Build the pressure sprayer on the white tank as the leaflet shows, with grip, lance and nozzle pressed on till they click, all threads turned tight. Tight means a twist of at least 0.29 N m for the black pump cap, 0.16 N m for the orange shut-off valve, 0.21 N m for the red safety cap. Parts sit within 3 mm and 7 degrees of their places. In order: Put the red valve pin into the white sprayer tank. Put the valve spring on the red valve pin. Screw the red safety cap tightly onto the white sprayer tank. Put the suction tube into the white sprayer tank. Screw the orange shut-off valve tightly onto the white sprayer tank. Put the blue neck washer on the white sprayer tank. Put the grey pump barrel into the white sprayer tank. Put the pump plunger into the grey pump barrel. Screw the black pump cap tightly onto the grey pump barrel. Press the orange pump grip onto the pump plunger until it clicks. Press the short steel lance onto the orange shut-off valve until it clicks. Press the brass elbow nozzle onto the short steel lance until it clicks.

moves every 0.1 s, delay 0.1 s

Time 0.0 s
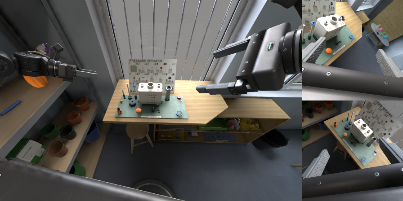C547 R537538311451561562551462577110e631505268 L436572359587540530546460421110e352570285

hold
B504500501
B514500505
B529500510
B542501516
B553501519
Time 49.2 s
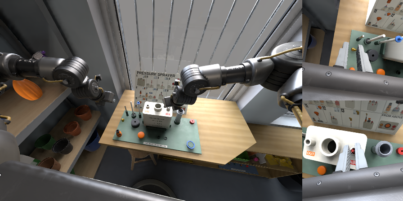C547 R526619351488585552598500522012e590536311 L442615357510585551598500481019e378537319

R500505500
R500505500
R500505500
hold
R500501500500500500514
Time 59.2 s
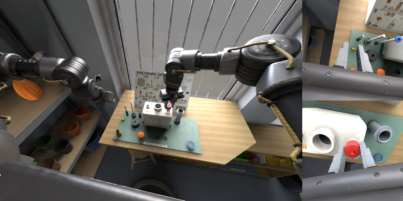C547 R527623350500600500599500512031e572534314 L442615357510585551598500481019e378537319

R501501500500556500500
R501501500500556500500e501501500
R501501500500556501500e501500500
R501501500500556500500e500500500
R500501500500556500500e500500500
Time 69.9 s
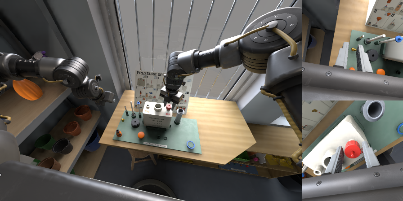C547 R527624350500600500586500449040e566522311 L442615357510585551598500481019e378537319

R500500500500444500500e501500500
R500500500500443500500e500500500
R500499500500443500500e500500500
R500499500500443500500e501500500
R500500500500442500500e501500500
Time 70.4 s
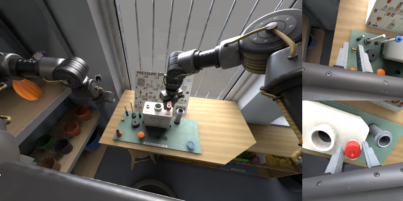C547 R527624350500600500589500545040e567523311 L442615357510585551598500481019e378537319

R500501500500442500500e499498499
R500500500501442500500e500500500
R500499499501443500500e502501500
R501500499500444500500e500500500
R501500500500444500500e499500500
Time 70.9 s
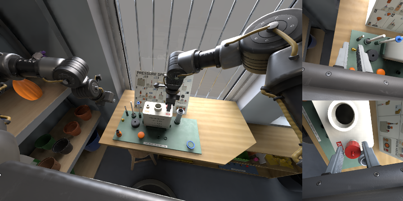C547 R527624350500600501510499599040e567522311 L442615357510585551598500481019e378537319

R500500500500451500500
R500500500500462499500e499500500
R500500500500478499500
hold
hold
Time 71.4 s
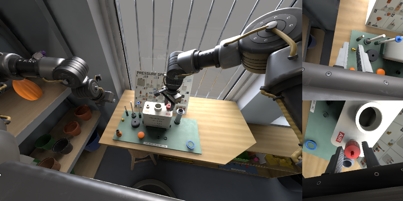C547 R527624350500600500447500585040e566522311 L442615357510585551598500481019e378537319

R500499499500500500500
R500499499500500500460
hold
hold
hold
hold
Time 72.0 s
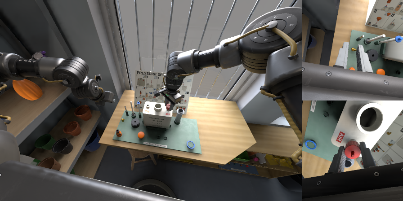C547 R527624350500600500447500585031e566522311 L442615357510585551598500481019e378537319

hold
R501500500500507500500
R501501500500520500500
R501501500500535501500
R500501500500548501500
R500501500500555501500
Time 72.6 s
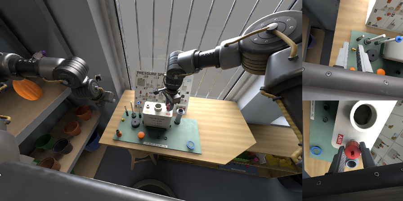C547 R527624350500600500470500595031e568524312 L442615357510585551598500481019e378537319

R500501500500557500500
R501501500500557500500
R501501500500558500500
R500501500500558500500
R500501500500557500500
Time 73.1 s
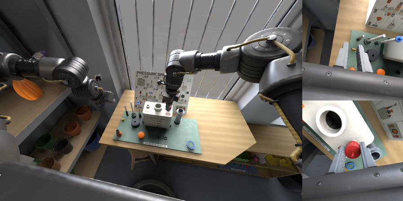C547 R527624350500600500563500578031e572531314 L442615357510585551598500481019e378537319

R500501500500557501500e502505501
R500501500500557500500e500500500
R500501499500557500500e500500500
R500501500500557501500e501500500
R500501500500557501500e500500500
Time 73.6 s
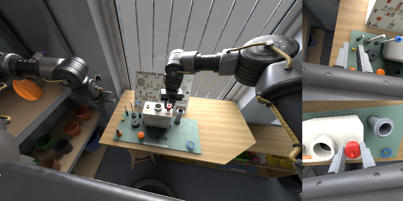C547 R527624350500600500599500488031e573534314 L442615357510585551598500481019e378537319

R500501500500557500500e500500500
R499501500500557500500e502502500
R499501500500558501500e502501500
R499501500500558501500e501501500
R499501500500557500500e499500500
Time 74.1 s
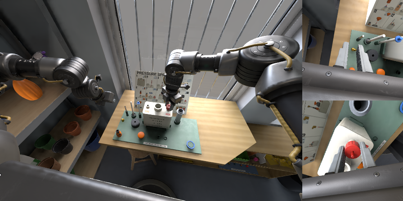C547 R527624350500600500543500410031e572534314 L442615357510585551598500481019e378537319

R499501500500558500500e502502500
R499501501501557500500e501501500
R499501501501558500500e500500500
R499501501500557500500e500500500
R499501500500552500500
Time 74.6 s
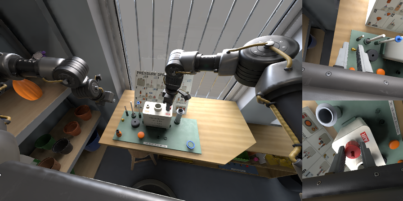C547 R527625350500600500446500416031e572534314 L442615357510585551598500481019e378537319

R499501500501544500500e500500500
R500501501501530500500
R500501501500514500500
hold
hold
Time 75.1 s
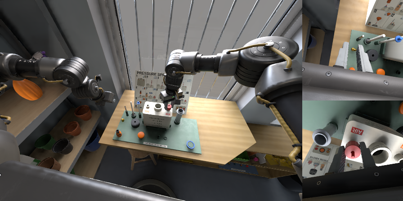C547 R527625350500600500406500465031e573535314 L442615357510585551598500481019e378537320

R500501500500500500510
R500501500500500500509
hold
hold
R500499500500497500500
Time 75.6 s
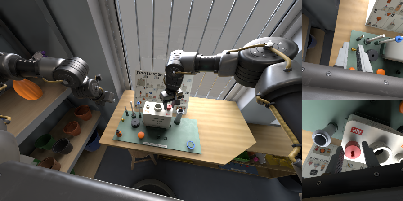C547 R527625350500600500406500466040e573535314 L442615357510585551598500481019e378537319

R500499500500486500500e497494499
R500499500501473500500
R500500500501459500500
R500500500500449500500e495486497
R500500500500443500500
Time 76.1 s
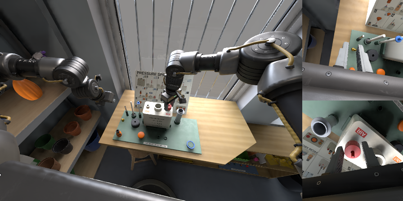C547 R527625350500600501429500429040e572532314 L442615357510585551598500481019e378537319

R500499500500443500500
R500499499500443500500
R500499500500442499500e490485496
R500500500501443500500
R500500500500443500500e495493498
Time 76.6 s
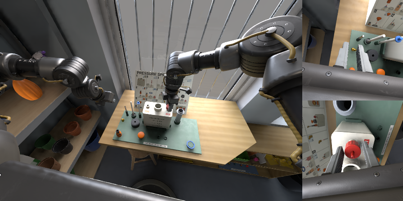C547 R527625350500600500523500403040e568525312 L442615357510585551598500481019e378537319

R501500500500443500500e499497499
R500500500500443500500e498498499
R500500500500444500500e500500500
R500500499500443500500e501502501
R500500500501442500500e501500500
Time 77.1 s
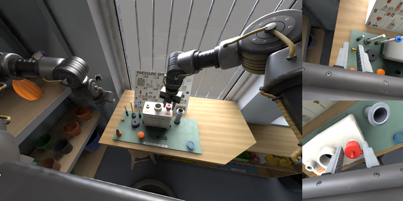C547 R527625350500600500594500466040e566523311 L442615357510585551598500481019e378537319

R500500500501442500500e500500500
R500499500500443500500e501501500
R500499500500444500500e500500500
R500500500500442500500e500500500
R500500500500442500500e499497499
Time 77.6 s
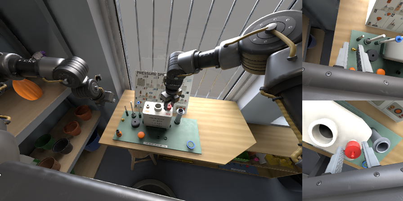C547 R527625350500600500579500562040e567523312 L442615357510585551598500481019e378537319

R500500499500443500500e500499500
R501500499501443500500e501502501
R501500500500443500500e501501500
R501500500500444500500e499500500
R500499500500452500500
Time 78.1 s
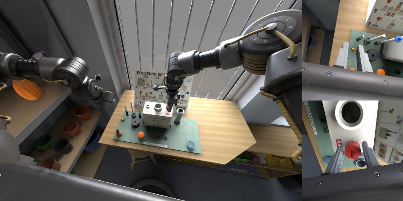C547 R527625350500600500490500600040e567523311 L442615357510585551598500481019e378537319

R500500500500462500500e501502501
R500500500500478500500
hold
R500500500
hold
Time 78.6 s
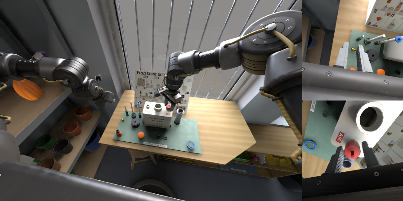C547 R527625350500600500447500585040e567523312 L442615357510585551598500481019e378537319

R500500499500500500460
hold
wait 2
R500499500
hold
R500500500500508500500
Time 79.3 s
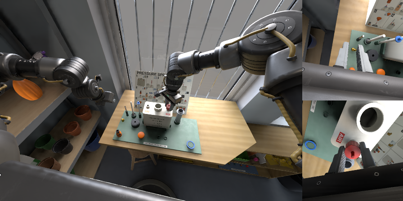C547 R527625349500600500447500585031e567523312 L442615357510585551598500481019e378537319

R500500500500521500500
R500500500500536500500
R500500500500548500500
R500500500500556500500
R500500500500559500500
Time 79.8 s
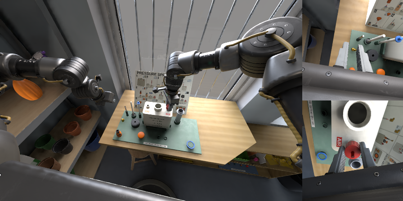C547 R527625350500600500489500599031e569526312 L442615357510585551598500481019e378537319

R500500500500559500500
R500500500500559500500
R500500500500559500500
R500500500500559500500e504508501
R500500500500558500500e502503500
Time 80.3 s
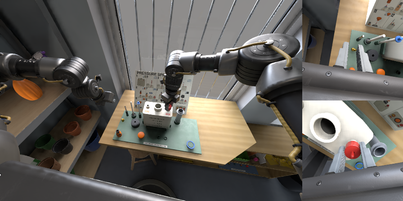C547 R527625350500600500580500560031e572534314 L442615357510585551598500481019e378537319

R500500499500559500500e500500500
R500500499500559500500e501501500
R500500500500559500500e500500500
R500500500500559501500e501500500
R500500500500559501500e501499500
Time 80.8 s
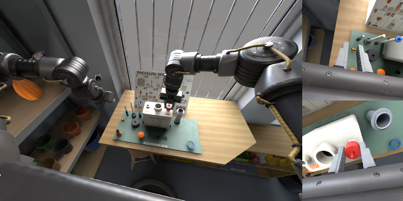C547 R527625350500600500593500462031e572535314 L442615357510585551598500481019e378537319

R500500500500559500500e499499500
R500500500500559500500e501501500
R499500500501554500500e499499500
R499500500501545500500
R499500500500535500500e501502500
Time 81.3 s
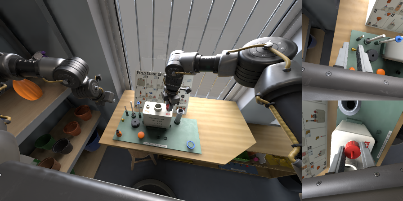C547 R527625350500600500517500401031e572535314 L442615357510585551598500481019e378537319

R500500500500525501500
R500500500501518500500e500496499
R500500500501516500500
R500500500500516500500e498498500
R500500500500517500500
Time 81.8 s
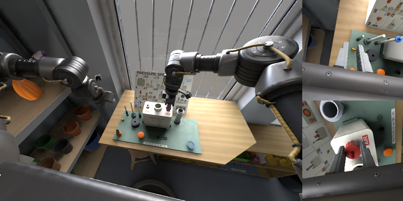C547 R527625349500600500472500404031e572535314 L442615357510585551598500481019e378537319

R500500500501516500500
R500500500501517500500
R499500500500516500500e500500500
R499500501500516500500e498495499
R499500501501516500500
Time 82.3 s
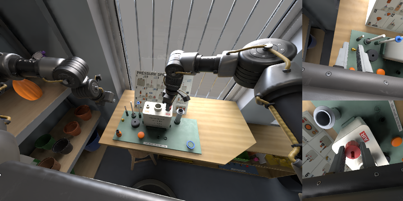C547 R527625349500600500446500416031e573536314 L442615357510585551598500481019e378537319

R500500501501517500500
R500500501501518500500
R501500501500518500500
R501500501500514500500e500500500
R501500500500508500500
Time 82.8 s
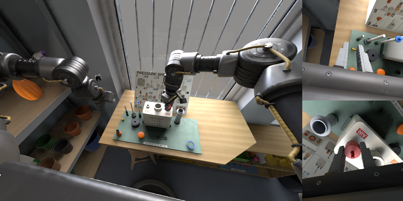C547 R527625349500600500425500434032e573536314 L442615357510585551598500481019e378537319

R500500500
hold
hold
R500500500500501500511
hold
hold
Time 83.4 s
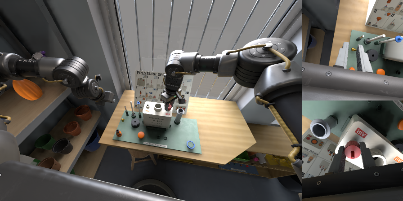C547 R527625350500600500421500439036e573536314 L442615357510585551598500481019e378537319

hold
R501492500e500490498 L507500500500501500507
R501478499e499476495 L520499501501503500500
R508471492499492498500e503471493 L535499502501504500500
R520477480498478496500e511471491 L546499502501506500500
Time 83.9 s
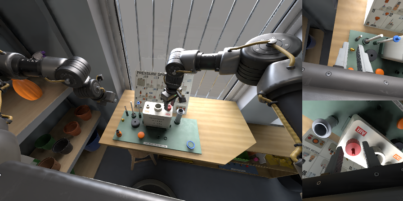C547 R527622349500600500420500439042e573531313 L446615357511585551598500479025e381537321

R531486471496467494500e516476491 L553499502502507499500
R537494468496462492500e518478490 L556499502502507499500
R540499471497461491500 L551502504502506499500
R542501475498459490500 L544508508501505500500
R544500481500460490500 L531515511501504500500
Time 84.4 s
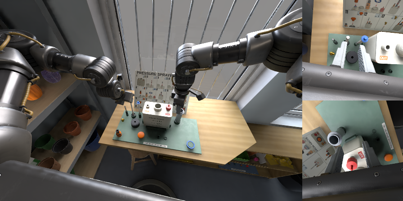C547 R541615337512599499463503407042e580519309 L471615358517584552595500469026e403534333

R546501487503460490500 L518522514
R548501492505461490500 L508523514
R548501494505460490500 L504520512
R548500494505461491500 L502512508
R548501494505461491500
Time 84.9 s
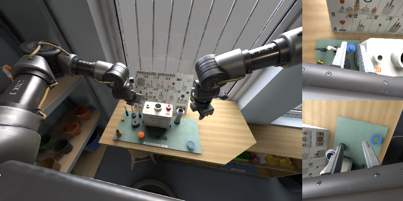C547 R565615330524595517533509406042e594513302 L481625364519584552594501465026e412543337

R548501494506460491500 L500501501
R547500494506460491500
R543500494506462491500e569524459
R540501495506465492500e574536449
R533501495505471493500e562537449
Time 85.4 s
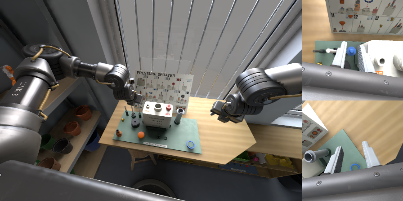C547 R588616327518589542586506450042e624518287 L481626365519583552594500465026e411545337

R525501496503479494500
R514500498502486496500
R505499500
hold
hold
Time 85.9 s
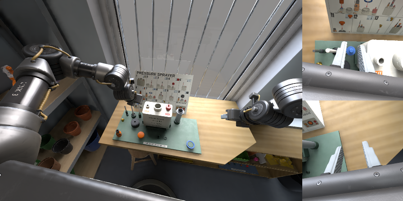C547 R599616326510586551598500481042e643530268 L481626365519583552594501465026e411545337

hold
L501500499500500500474
L500500499
hold
hold
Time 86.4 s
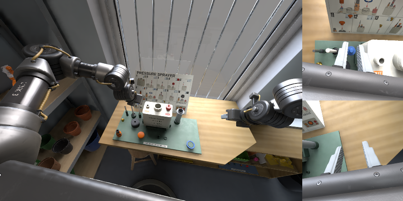C547 R599616325510586551598500481042e643530268 L481626365519583552594500465013e411545337

hold
hold
L500497500
L500485500
L500471500e500476497
